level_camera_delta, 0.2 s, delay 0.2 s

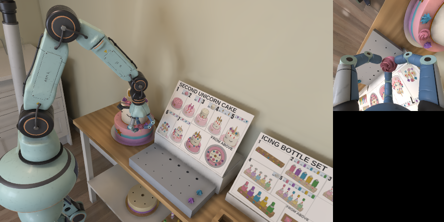R -67 694 907, 7 100 4, 59 -7 81, 31, tips 0 -25 132, 20 12 132, -20 11 131. Base. Camera 845, 5 54 84, 100 -8 0

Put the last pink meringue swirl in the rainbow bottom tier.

R414472577505550498485t500502499i497498499m502499499 B500500500
